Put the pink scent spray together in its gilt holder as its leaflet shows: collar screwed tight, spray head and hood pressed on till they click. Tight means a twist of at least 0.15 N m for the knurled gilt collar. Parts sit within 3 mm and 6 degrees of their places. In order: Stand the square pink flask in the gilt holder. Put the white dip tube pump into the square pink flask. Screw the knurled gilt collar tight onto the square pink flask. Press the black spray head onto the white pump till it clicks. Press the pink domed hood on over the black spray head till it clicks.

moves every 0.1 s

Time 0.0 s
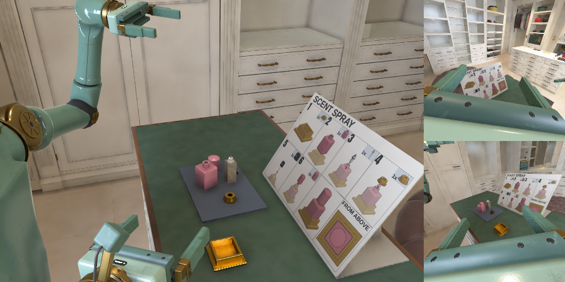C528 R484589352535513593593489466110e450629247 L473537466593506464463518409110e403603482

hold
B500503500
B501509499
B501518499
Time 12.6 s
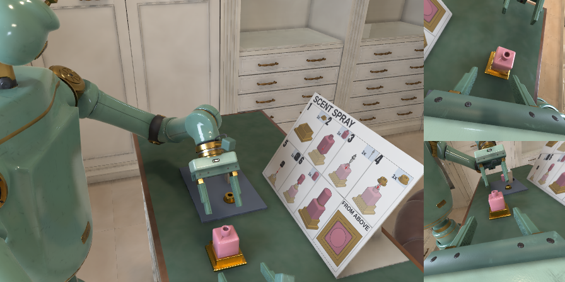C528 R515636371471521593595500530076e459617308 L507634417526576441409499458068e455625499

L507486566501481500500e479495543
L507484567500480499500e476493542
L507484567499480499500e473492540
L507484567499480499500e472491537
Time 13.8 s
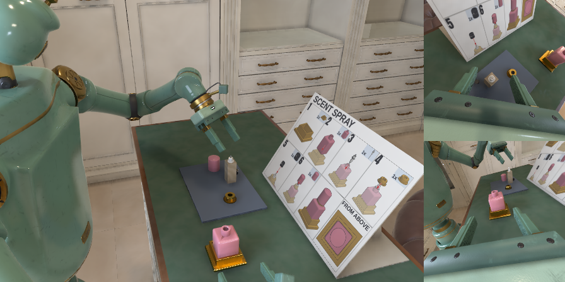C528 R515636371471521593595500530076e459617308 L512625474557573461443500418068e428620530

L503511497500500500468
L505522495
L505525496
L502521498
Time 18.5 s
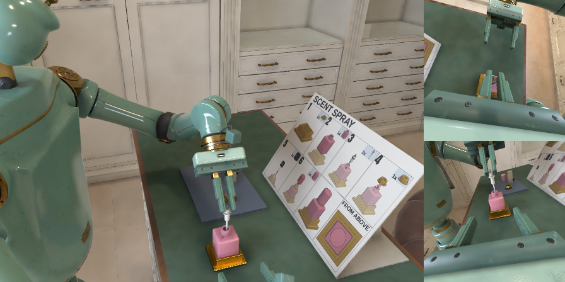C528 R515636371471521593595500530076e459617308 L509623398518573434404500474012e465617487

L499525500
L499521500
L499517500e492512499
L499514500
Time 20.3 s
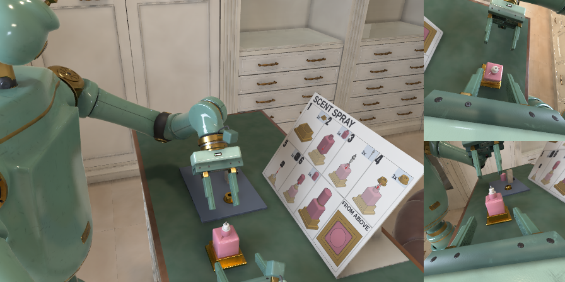C528 R513640382472521594596500529076e458622312 L507625407518575436405497469046e461620494

R497509519500501500500 L501508533511481518500
R498505510 L502513534513477519500
L502514534514475517500
R499499500 L502513535515473516500e505479512
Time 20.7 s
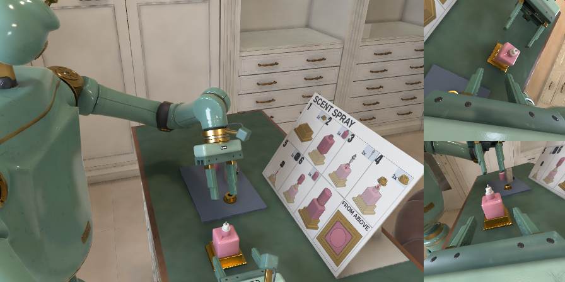C528 R512642387472521594596500528076e457624314 L507630421515588455423482439046e462613499

L502513535515473515500e506474514
L502512535515473514500e505475511
L501513535515473513500e504476509
L501514536515473511500e503479508
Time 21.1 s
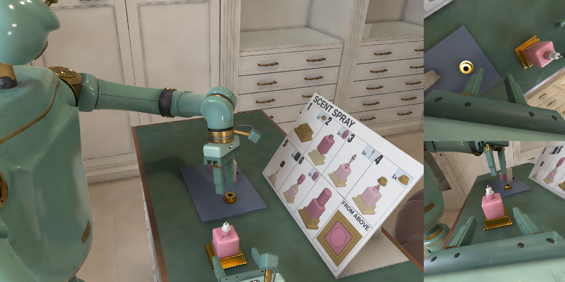C528 R512642387472521594596500528076e457624314 L508636436507598479458484411046e464603504

L501516537515474509500e502482508
L501514531512479506500e500487507
L501510523509485503500e500493503
L500505513506492501500
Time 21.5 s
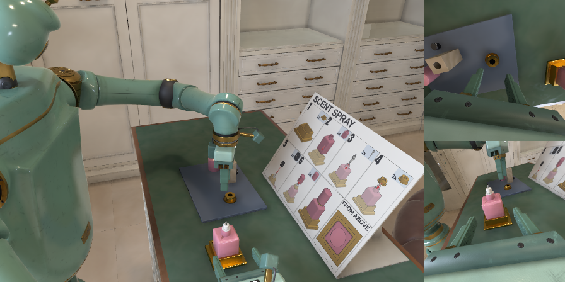C528 R512642387472521594596500528076e457624314 L508642449501600498490498401046e464598507

hold
L500500500
hold
R499501502 L500501500
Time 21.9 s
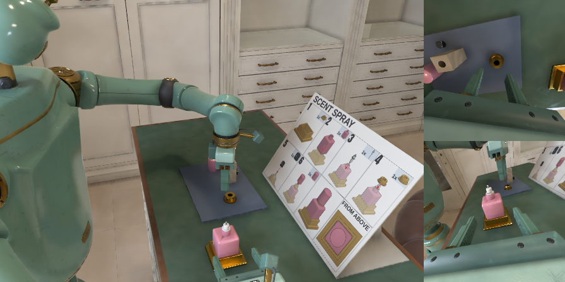C528 R512642387472521594596500528076e457624314 L508643450500600500492500400046e464597507

R496506511500499500500 L504508499
R492511521500498500500 L508515498e503501495
R492510525 L508518498e502502495
R492507524 L506517498
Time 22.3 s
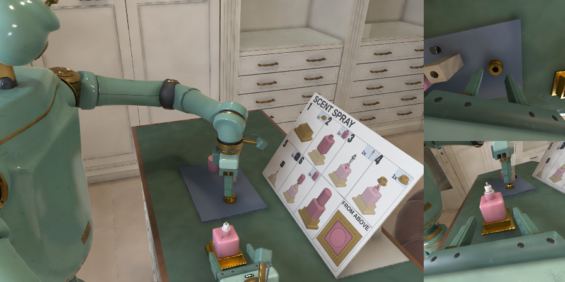C528 R509646394471521593595500530076e457627317 L511648450500600500492500400046e465598506

R493505522 L502516499
R494503519 L500515500
R496501512 L500509500
hold
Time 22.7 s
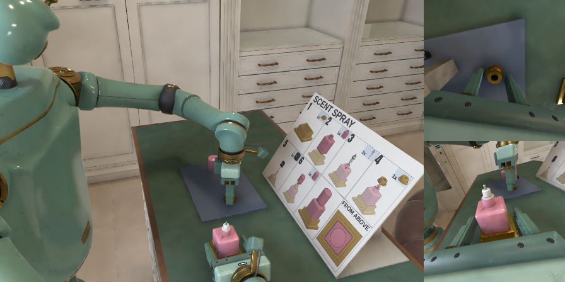C528 R507647402471521593595500530076e457629320 L512654450500600500492500400046e465602505

hold
hold
R500500500500500500460 L500499500500500500460
R500500500500500500460 L500499500500500500460
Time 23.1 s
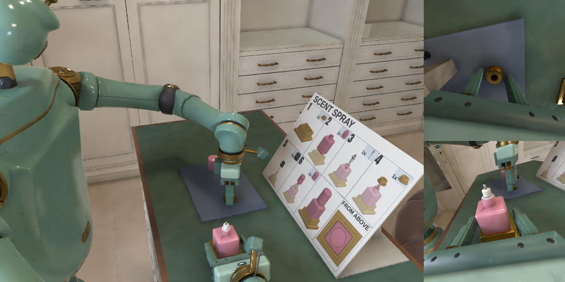C528 R507647402471521593595500530058e457629320 L512654450500600500492500400034e465602505

R499499500500500500460 L500499500500500500466
R499499500500500500490
R499499500500500500490
R500499500500499500490
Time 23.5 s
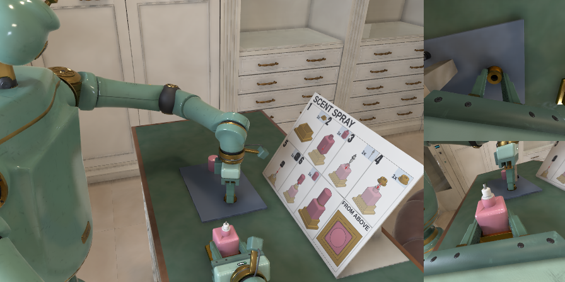C528 R507647402471521593595500530050e456629320 L512654450500600500492500400029e465601504

hold
R500499500500500500500
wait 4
R499499500
hold
hold
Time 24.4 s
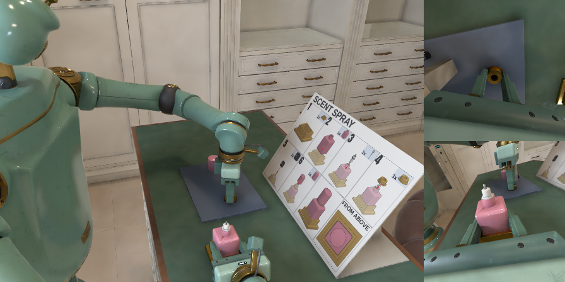C528 R507647402470521593595500530050e457629320 L512654450500600500492500400029e465601504

R499499500 L499484499
L499469497500498500500
L499464490500490500500
L498468482500481501500
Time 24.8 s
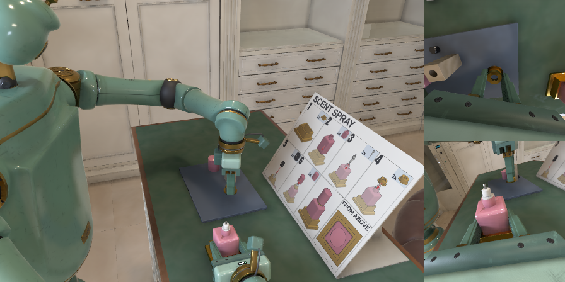C528 R507647402470521593595500530050e457629320 L512644448501600500498500400029e466596504

L498472473500472501500e511487480
L498476467500466500500e512487475
L497478465501463500500e512485472
L497480465500463500500e510484472
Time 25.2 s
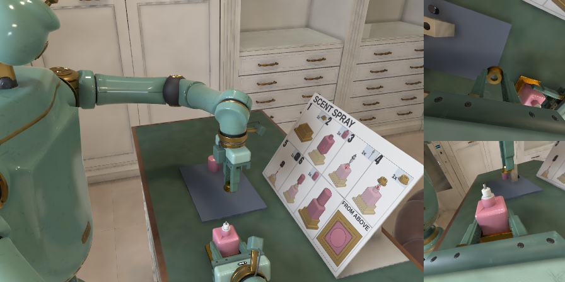C528 R507647402470521593595500531050e457629320 L511633435500600500544501410029e472590494

L497482466500463499500e508487472
L497484467500463499500e507489472
L497485467500462500500e506490471
L498486467500462500500e504489470
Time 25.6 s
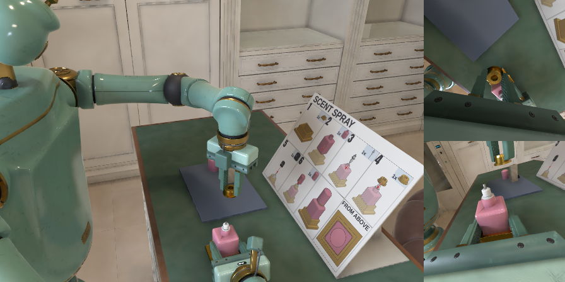C528 R507647402470521593595500531050e457630320 L511626420500600500585501447029e475585481

L498489467500463499500e503491468
L497492466500463499500e501493468
L497498464500463500500e499497467
L497503462500464500500e498497463
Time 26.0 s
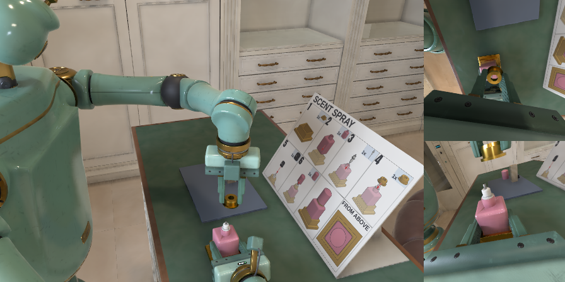C528 R507647402470521593595500530050e457629320 L510623405499600500600501500029e476581467

L497506467500470499500e497500469
L498506475500478499500
L499504487499489499500
hold
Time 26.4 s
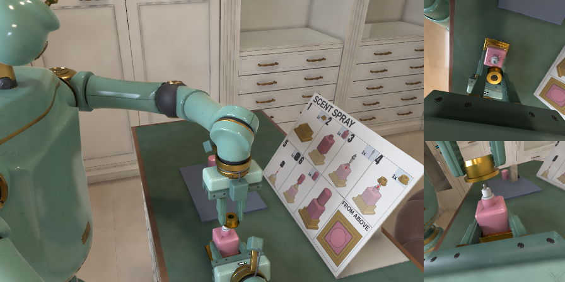C528 R507647402470521593595500530050e457629320 L510626394499600501594500533029e475582456

hold
L499499501500500500500
L498500502
L495501508
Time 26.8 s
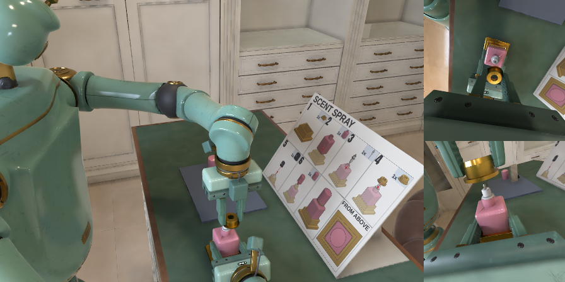C528 R507647402470521593595500530050e457629320 L510626394500600500594500533029e475582457

L493504514
L494508513
L496512507
L498512502
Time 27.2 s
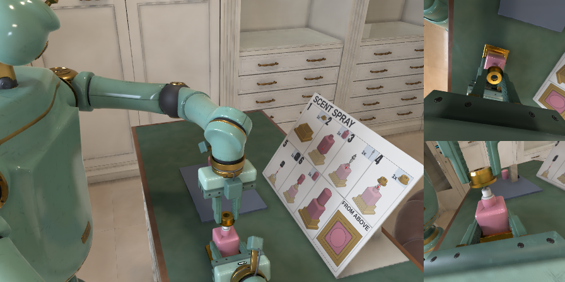C528 R507647402470521593595500530050e457629320 L507629399500600500594500533029e476585463

L499510500
L499509500
L499508500
L499508500
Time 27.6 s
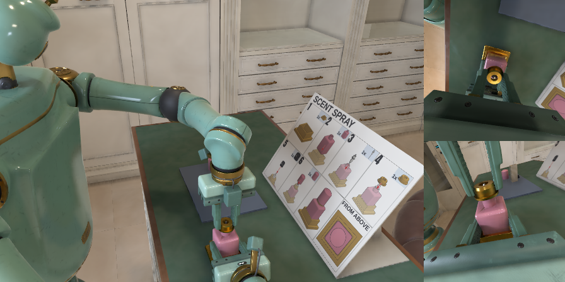C528 R507647402470521593595500530050e457629320 L507634399500600500594500533029e475588463

L499508500
L499505501
hold
hold
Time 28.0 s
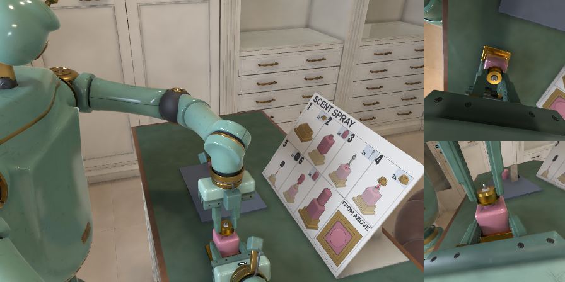C528 R507648402470521593595500530050e457629320 L507635399500600500594500533029e475590464

L499501500500522500500
L499501500500545500500
L499501500500555500500
L499501500500556500500
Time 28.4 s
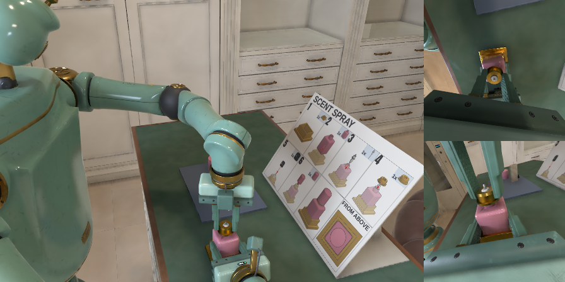C528 R507648402470521593595500530050e457629320 L507635399500600500598500482029e476586464

L499501500500556501500
L499501500500556501500
L499501500500556500500
L499501501500556500500e500494500
